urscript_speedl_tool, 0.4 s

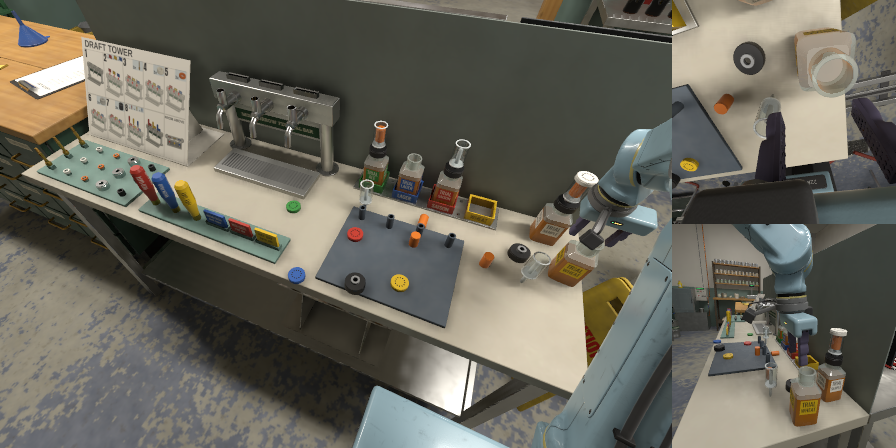R 480 493 398, 5 99 11, 90 0 -44, 52. Base. Camera 1473, 0 77 64, 100 0 0

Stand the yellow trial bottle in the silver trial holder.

speedl(in_tool([0.038, 0.049, 0.035, -0.02, -0.04, 0.04]), a=5)
rq_move(70)
set_base([0.000, 0.000, 0.000])
